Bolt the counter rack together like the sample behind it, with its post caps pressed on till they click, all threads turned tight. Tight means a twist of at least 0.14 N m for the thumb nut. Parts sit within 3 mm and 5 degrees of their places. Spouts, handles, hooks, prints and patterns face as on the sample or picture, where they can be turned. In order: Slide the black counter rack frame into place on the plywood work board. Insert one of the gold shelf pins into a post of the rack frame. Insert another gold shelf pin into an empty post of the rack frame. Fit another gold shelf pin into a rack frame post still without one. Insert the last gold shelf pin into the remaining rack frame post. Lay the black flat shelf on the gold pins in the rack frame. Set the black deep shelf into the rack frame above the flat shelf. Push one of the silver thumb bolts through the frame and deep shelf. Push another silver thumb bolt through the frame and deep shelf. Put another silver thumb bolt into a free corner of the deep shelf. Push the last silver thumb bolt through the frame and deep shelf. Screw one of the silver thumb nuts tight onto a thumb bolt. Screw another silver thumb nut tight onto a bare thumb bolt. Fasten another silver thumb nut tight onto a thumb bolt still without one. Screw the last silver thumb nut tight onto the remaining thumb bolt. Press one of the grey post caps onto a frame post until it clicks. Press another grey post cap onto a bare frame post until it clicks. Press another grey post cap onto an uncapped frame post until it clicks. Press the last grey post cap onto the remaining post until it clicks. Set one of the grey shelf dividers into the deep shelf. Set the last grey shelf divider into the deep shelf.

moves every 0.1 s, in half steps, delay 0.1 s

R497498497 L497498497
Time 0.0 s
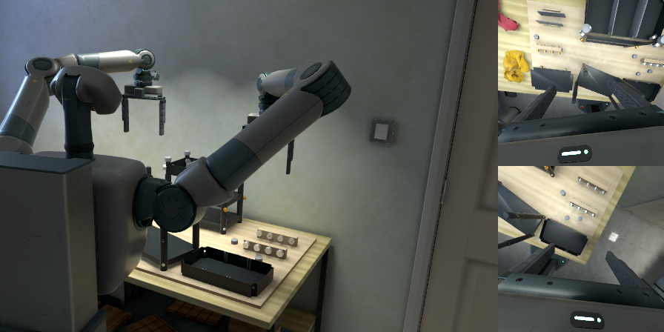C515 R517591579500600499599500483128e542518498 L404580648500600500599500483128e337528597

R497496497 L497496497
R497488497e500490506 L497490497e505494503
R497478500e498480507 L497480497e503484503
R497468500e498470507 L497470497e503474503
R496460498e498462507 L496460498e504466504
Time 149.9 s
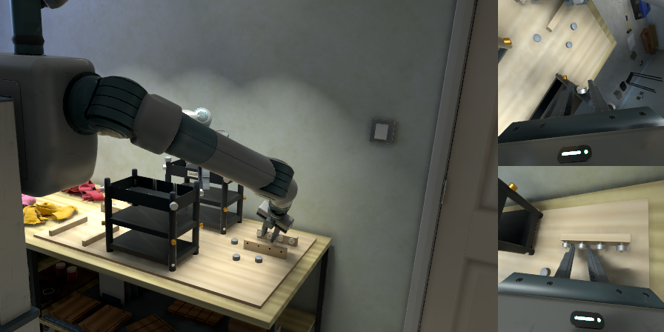C515 R526674636490580559584539461031e517580522 L466622610511586451534450420036e376563616

hold
hold
hold
R496496496
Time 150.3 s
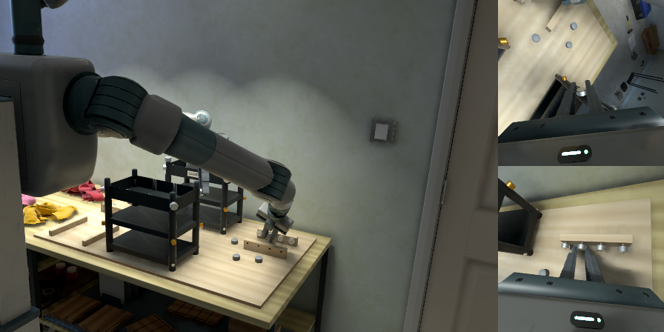C515 R526676637491580559584539461019e516582522 L466624609512587451534451420022e376564616

R488496481
R479492465 L496496498500500497500
R469468450e539464457 L496496498500500494500
R461438444e551446446 L496496498502500493500
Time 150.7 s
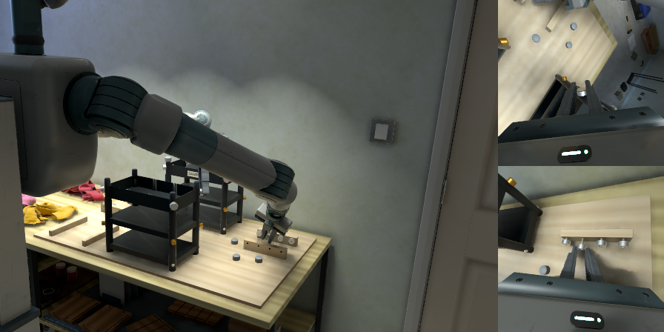C515 R524675633491580559584538461019e518581520 L466624609512587451534450420022e376564616

R448408439499502501500 L496496498502500493500
R436390434 L496496498503502495500
R427380431499502501500 L496496498503502495500
R424374434499502501500 L496496498503502495500
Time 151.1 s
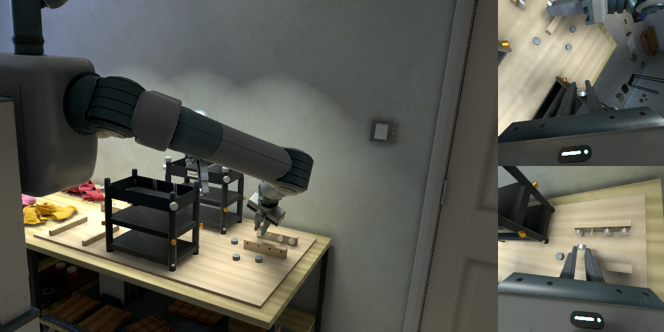C515 R516660623492580559583538460019e528570508 L466624609515587453531450419022e373565617

R421374436499504501500
R418374442499504501500
R414378446499506501500e517458466
R411380448499508501500e514460479
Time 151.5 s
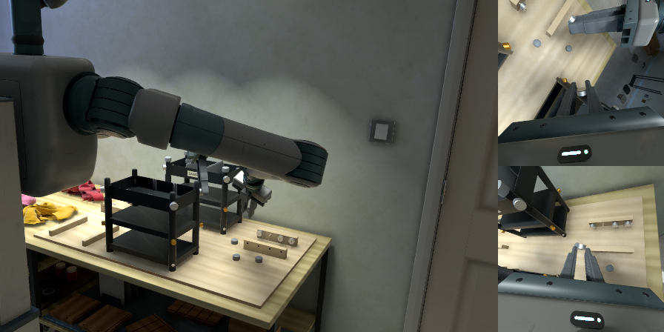C515 R503638612493580559582538457019e534562495 L466623609517587454530451418022e371566617

R406380455501510501500
R399384459500512503500
R393390465499516501500
R385400471499520501500
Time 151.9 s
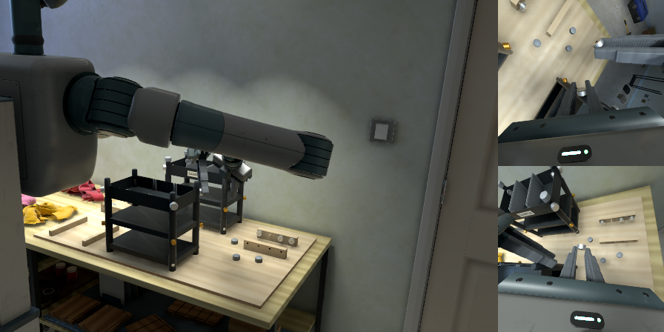C515 R487618603497580560579539452019e536556493 L466623609517587453530451418022e371566617

R381416481501524501500e476498602
R377438489500530503500
R384466499503534503500
R395494506503538503500
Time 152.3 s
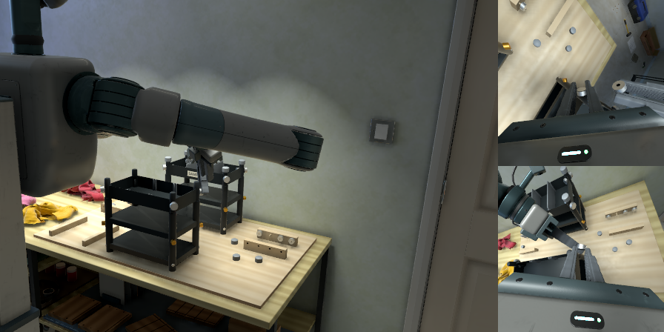C515 R464604600506580560568540439019e530557514 L466623609517587453530451418022e372566617

R409528512505542503500
R421554514507546505500e408582613
R440580517510550505500e408596583
R460590515512550505500e416596554
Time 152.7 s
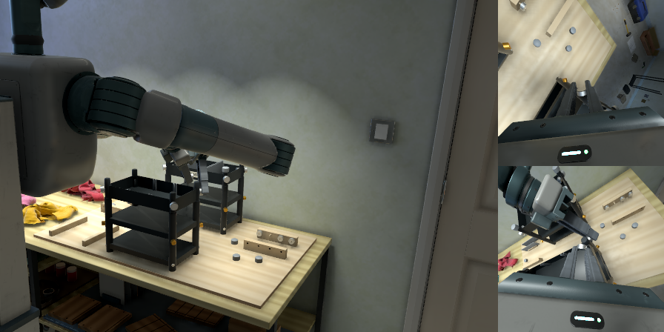C515 R451610602519579559551544426019e518566531 L466623609517587453530450418022e372566617

R482576510511542503500
R501552507510530502500
R505524503506516500500
hold
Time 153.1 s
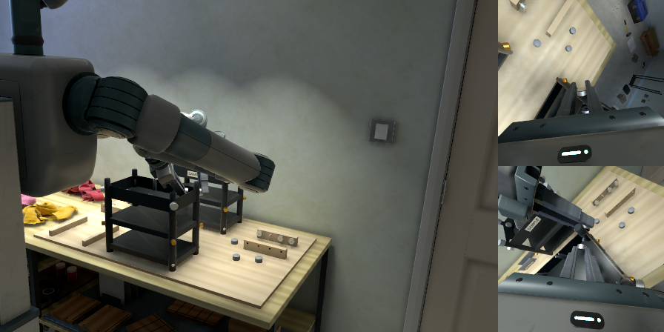C515 R449623604531576558531549419019e506581537 L466623609517587453530450418022e372566617

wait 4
R499500499
hold
hold
R497498500
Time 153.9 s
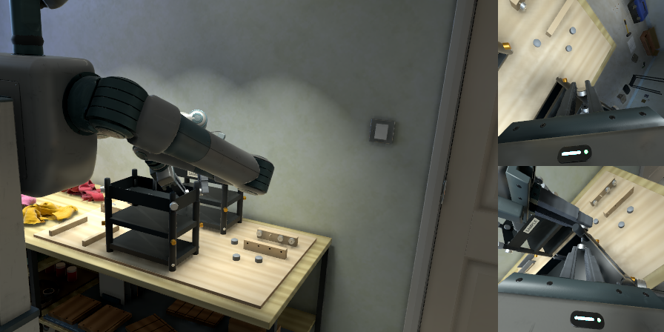C515 R449624604532575558530550419019e506582537 L466623609517587453530450418022e372566617

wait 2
R499498501499498501500
R500496503
R507496505500498503500
R510496505
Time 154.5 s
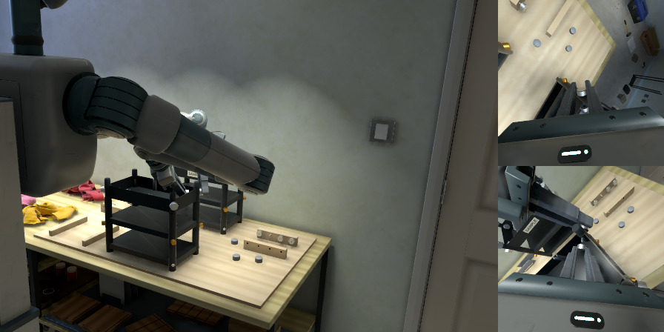C515 R449624605531576557530549418019e506582537 L466623609517587453530450418022e372566617

R515498505
R514498504
hold
hold
